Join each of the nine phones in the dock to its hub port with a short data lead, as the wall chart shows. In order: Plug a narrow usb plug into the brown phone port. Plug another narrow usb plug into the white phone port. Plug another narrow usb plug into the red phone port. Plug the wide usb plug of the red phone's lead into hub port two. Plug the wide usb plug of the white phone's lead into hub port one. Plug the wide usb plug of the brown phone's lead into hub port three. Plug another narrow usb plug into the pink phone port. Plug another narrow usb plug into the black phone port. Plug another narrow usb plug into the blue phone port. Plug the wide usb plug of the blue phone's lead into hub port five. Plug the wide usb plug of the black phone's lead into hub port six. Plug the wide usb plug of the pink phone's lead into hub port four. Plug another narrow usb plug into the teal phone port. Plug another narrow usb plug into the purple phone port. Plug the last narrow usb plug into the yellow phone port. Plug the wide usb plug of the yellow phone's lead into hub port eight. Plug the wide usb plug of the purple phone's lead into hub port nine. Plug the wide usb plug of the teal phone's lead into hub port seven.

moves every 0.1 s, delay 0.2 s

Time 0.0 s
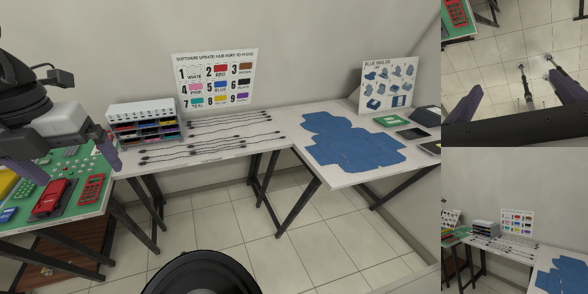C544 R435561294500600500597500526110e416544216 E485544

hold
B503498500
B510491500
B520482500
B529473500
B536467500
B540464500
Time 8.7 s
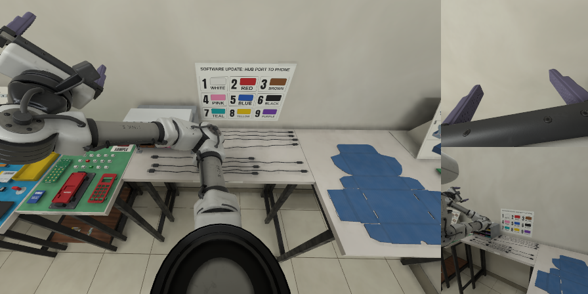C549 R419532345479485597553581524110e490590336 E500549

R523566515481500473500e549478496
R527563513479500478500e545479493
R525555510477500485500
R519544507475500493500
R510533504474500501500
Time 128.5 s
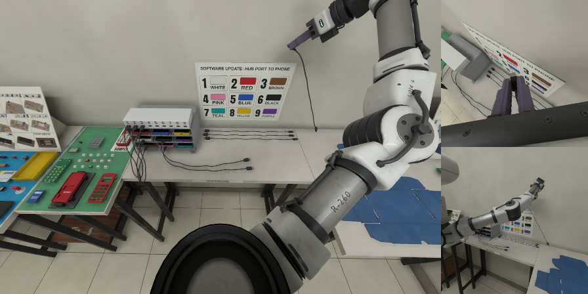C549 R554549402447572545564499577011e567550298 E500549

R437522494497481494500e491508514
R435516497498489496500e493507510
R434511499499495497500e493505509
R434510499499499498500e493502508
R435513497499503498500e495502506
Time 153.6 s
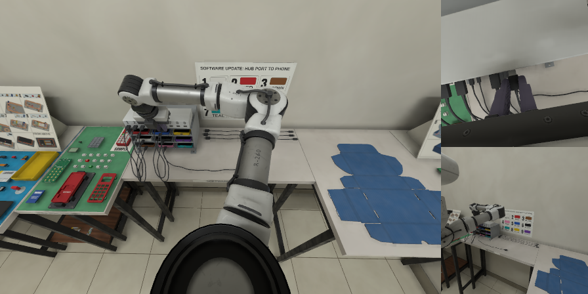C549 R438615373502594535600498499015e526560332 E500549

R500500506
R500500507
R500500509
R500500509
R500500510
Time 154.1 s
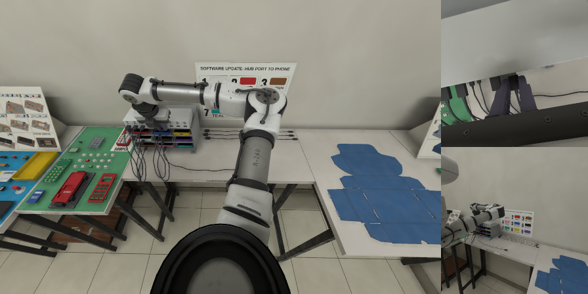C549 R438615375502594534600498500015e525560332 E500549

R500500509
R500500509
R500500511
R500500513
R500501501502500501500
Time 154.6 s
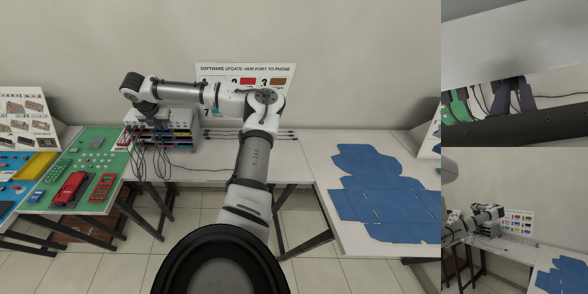C548 R438615376502594533600498500015e524560332 E500549

hold
hold
hold
hold
hold
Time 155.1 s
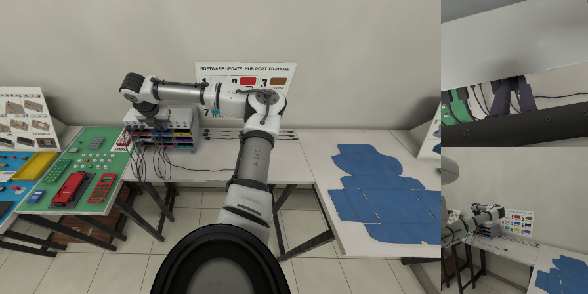C549 R438615376502594534600498500015e525560332 E500549

R500500500
hold
hold
hold
R500500500500500500510
R500500501500500500506
R500500501501500500500
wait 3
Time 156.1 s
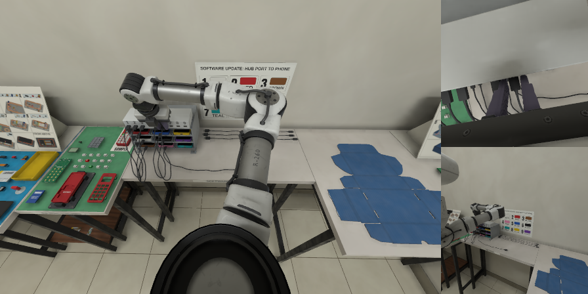C549 R438615376502594535600499499021e525560332 E500549

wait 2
R500496498
R500486493
R500475486501501500500
R501469479504501500500
R510474475506506501509e513479490
R534490478505517501500e525485486
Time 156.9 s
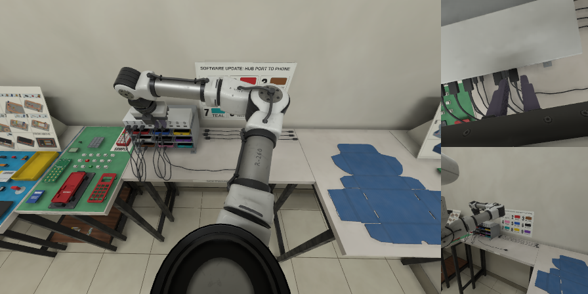C549 R438608372502593536600499499021e526558331 E500549

R554507483502526500500e534494484
R564517487499530500500e537503483
R565522490498531501500e538505481
R565523490498532501500e538507479
R565523490498532501500e535509478
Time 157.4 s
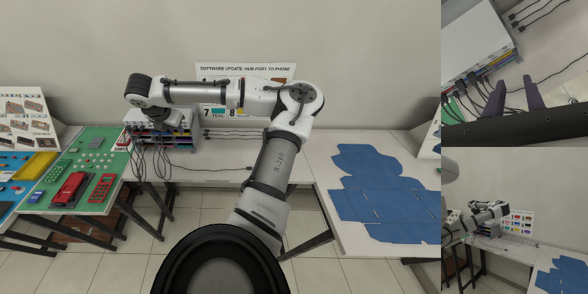C549 R460607362515591538593501463030e539552324 E500549

R564523490498531501500e535511476
R564523490498531501500e535510473
R563522489498531501500e534511471
R562522489498531502500e532512469
R559522490499529502500e530511468
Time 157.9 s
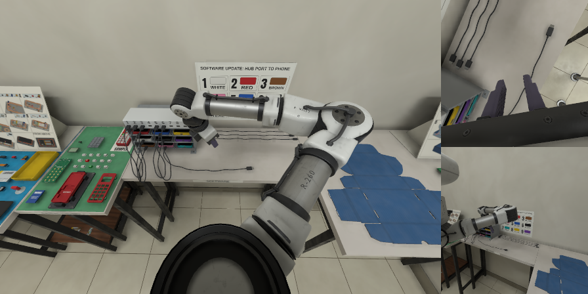C549 R494619357530593523558501418030e559557311 E500549

R554522492499526501500
R545524494499520501500
R536525496500513500500
R529527497500508500500
R523525498500505500500e508510488
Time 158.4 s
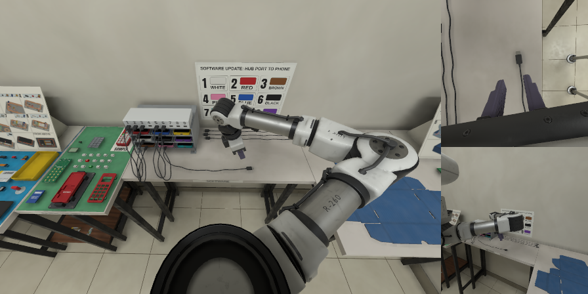C549 R521631353534594506516501401030e573564296 E500549

R516521499
R510515500
hold
hold
hold
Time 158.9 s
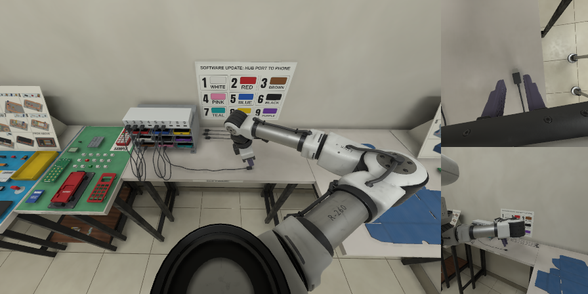C549 R531641352534594504510501401030e577569290 E500549

R500500500
R500501500
R500509500
R500519499
R500524499499500500500
R500521500
R500518500e497507505
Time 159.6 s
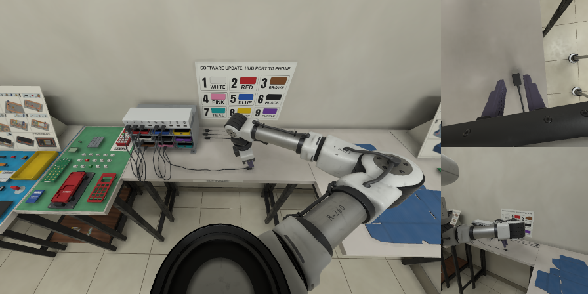C549 R531645352534594504510501401030e577572290 E500549

R500516500
R500510500
R500505499500500500470
R500502500
hold
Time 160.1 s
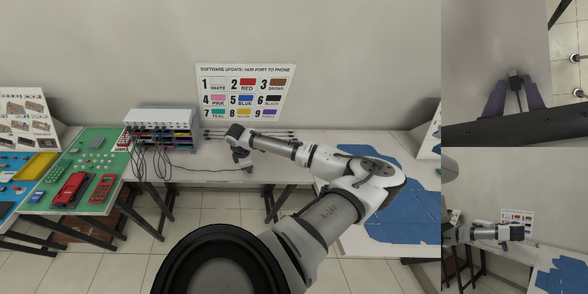C549 R531655352534594504510500401030e577577292 E500549

hold
hold
hold
hold
hold
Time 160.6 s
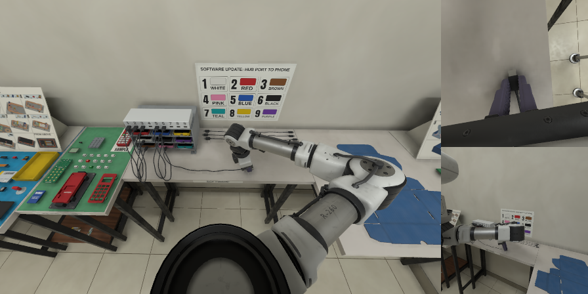C549 R530655352534594504511500401015e577577292 E500549

R498487500
R493470500
R485454500500497500500e496475504
R476446500500493500500e491469509
R463448501500488500500
R453454502500483500500
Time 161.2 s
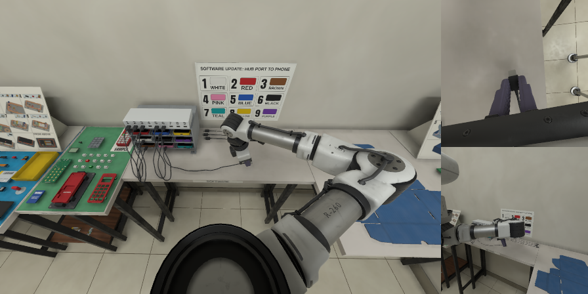C549 R526641352534594505513500401015e576571292 E500549

R445463503500479500500e475480529
R441469503499477500500
R439472503499475500500
R438473503500475500500e466487531
R438473503500475500500e465486529
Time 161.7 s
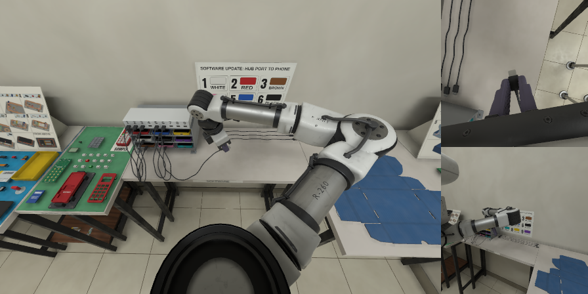C549 R500620353531594516546500411015e566559304 E500549

R437473503500475501500e461487528
R436476506500475501500e459490527
R435481508500474500500e456493526
R434487511501473500500e454496524
R434492513501473500500e454500522
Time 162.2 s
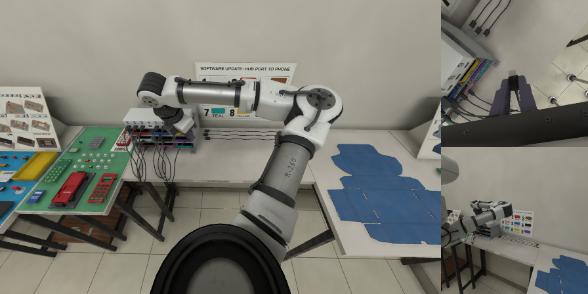C549 R467606355521594527581499441015e546553320 E500549

R436499516501474500500e455505520
R440505519501475501500e457509517
R449509518501479501500e465508512
R459511517501483500500
R473516516501488500500
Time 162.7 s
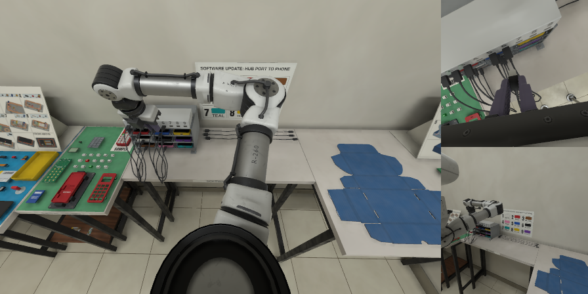C549 R434605363507594534599499484015e522553331 E500549

R484520515500493501500
R494520513500497501500
R499517510
R500510506
R500504502
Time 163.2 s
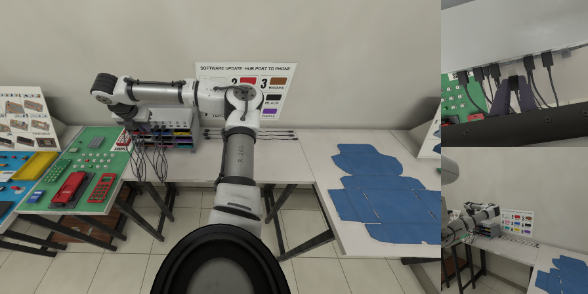C549 R423613370501594535600499499015e512559335 E500549

hold
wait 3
R500500501
R501500503
R501500504
R500500504
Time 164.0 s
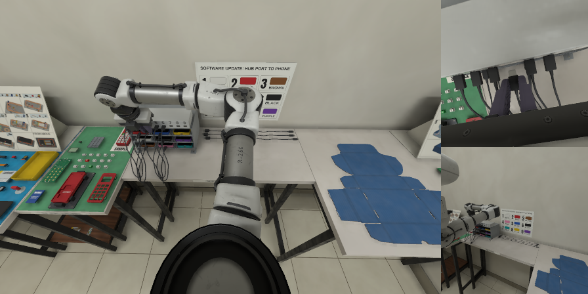C549 R423615371501594535600499499015e512561335 E500549

R500500504
R500500504
R500500504
R500500504
R500500504
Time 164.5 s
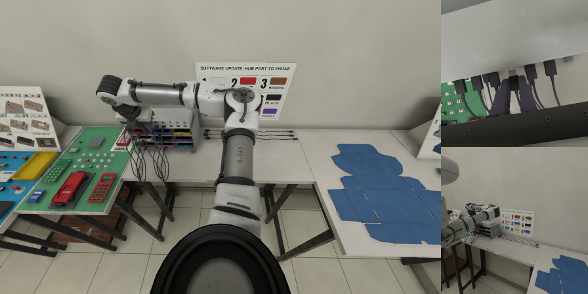C549 R423615373501594535600499499015e512561335 E500549

R500500505e498497500
R500500506
R500500507
R501500507
R501500509
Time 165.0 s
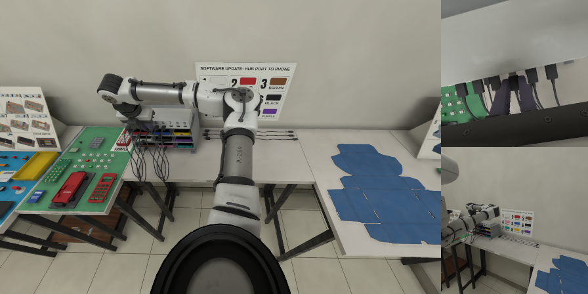C549 R423615375501594534600499499015e511561335 E500549

R501501510
R501501510
R501500509
R501500511
R501500512
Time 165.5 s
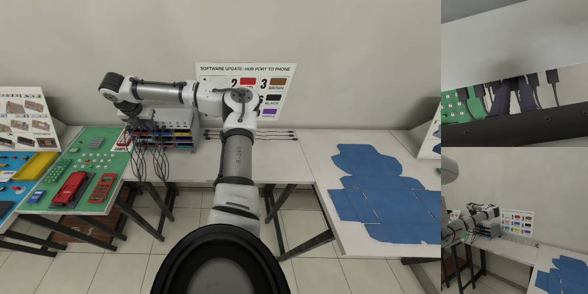C548 R423615376501594534600499499015e511562336 E500549

R500501501501500500500
R500501501502500500500
hold
hold
hold
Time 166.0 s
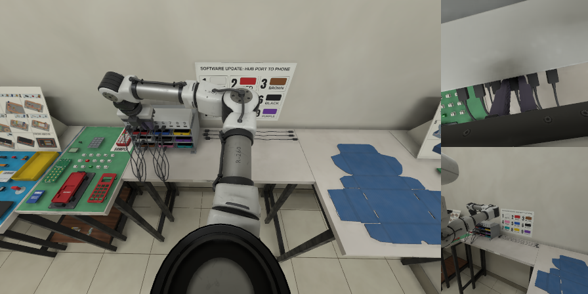C549 R423615376502594533600498500015e511562335 E500549

hold
R500500500
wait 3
R500500500500500500510
R500501501501500500506
hold
R501500501501500501500
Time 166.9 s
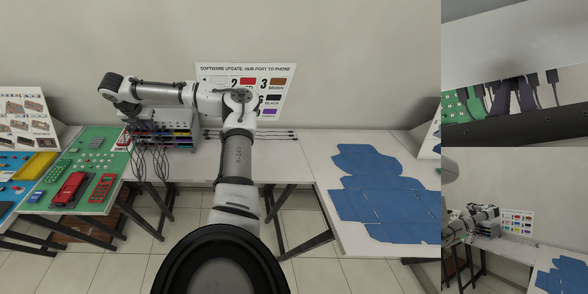C549 R423615376502594534600498499016e511562335 E500549

hold
hold
R500498499
R499489494
R499478488501500500500
